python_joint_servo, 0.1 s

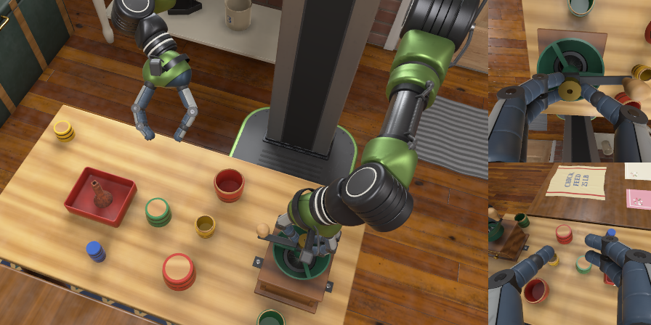R joints 21 -15 105 64 -83 28, 503 -205 265, 79 21 -57, 26 -97 0, 38, tips 0 -28 145, 12 27 146, -12 27 147. L joints -5 22 67 39 -87 91, 598 108 203, 1 1 -100, -4 -100 -1, 18, tips 0 20 144, 12 -15 146, -12 -15 146. Torso joints 840. Base. Camera 927 78 990, -49 -14 -86, -32 95 3
right.servo_j([0.364, -0.263, 1.839, 1.111, -1.443, 0.489])
right.gripper.move(0.038)
right.move_thumb(0.000, -0.028, 0.145)
right.move_index(0.012, 0.027, 0.146)
right.move_middle(-0.012, 0.027, 0.147)
left.servo_j([-0.086, 0.387, 1.175, 0.684, -1.523, 1.596])
left.gripper.move(0.018)
left.move_thumb(0.000, 0.020, 0.144)
left.move_index(0.012, -0.015, 0.146)
left.move_middle(-0.012, -0.015, 0.146)
torso.move(0.840)
base.move(0.000, 0.000, 0.000)

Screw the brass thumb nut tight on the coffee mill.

right.servo_j([0.364, -0.262, 1.838, 1.111, -1.442, 0.490])
right.move_index(0.012, 0.028, 0.146)
right.move_middle(-0.012, 0.027, 0.146)
left.servo_j([-0.101, 0.531, 0.946, 0.608, -1.815, 1.098])
left.gripper.move(0.003)
left.move_thumb(0.000, 0.015, 0.143)
left.move_index(0.012, -0.011, 0.145)
left.move_middle(-0.012, -0.012, 0.145)
